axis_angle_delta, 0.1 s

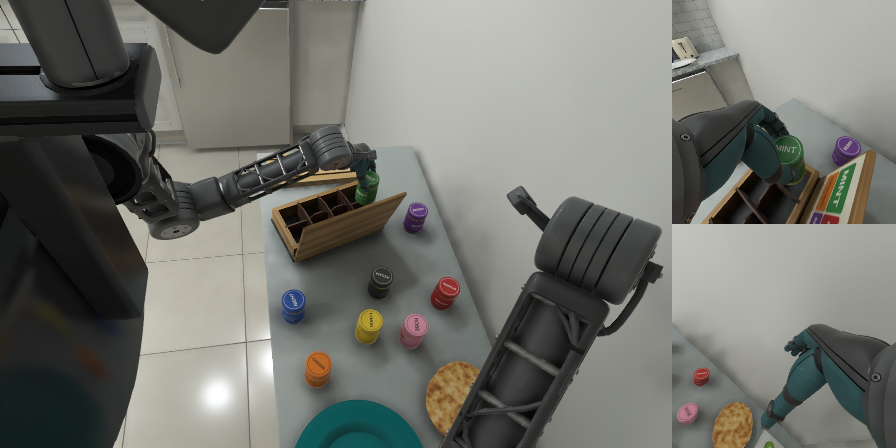R 630 -19 484, 5 9 -99, 97 25 7, 96, tips 15 -12 123, 21 106 124, 4 106 125, -13 107 122. L 513 476 178, 39 -13 -91, -31 -95 1, 48, tips 15 -15 124, 24 -77 126, 6 -78 126, -10 -43 56. Base. Camera 254 -237 943, 16 60 -79, 98 -15 8

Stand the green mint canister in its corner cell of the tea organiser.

right position: 0.0 0.0 0.0
left position: 0.1 -0.1 -2.8; rotation: 0.00 0.00 -1.00 0.5; gripper: 3.3; thumb: 0.1 -1.5 -0.2; index: -0.1 0.7 -0.1; middle: 0.0 0.8 -0.1; ring: 0.0 0.1 0.1
base: 0.0 0.0 0.0
